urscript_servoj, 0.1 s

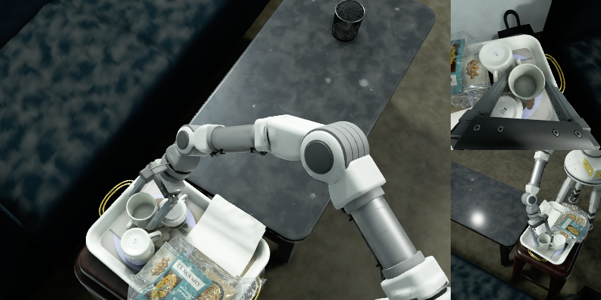R joints -12 74 33 70 13 38 83, 485 447 107, -22 59 -77, 94 34 0, 80. Torso joints 32. Camera 19 337 1268, 44 -8 -89, -20 -98 -1
servoj([-0.2154, 1.2841, 0.5734, 1.2186, 0.2214, 0.6705, 1.4415])
rq_move(0)
set_torso([0.032])

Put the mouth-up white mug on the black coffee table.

servoj([-0.2153, 1.2824, 0.5734, 1.2193, 0.2216, 0.6715, 1.4424])
rq_move(124)
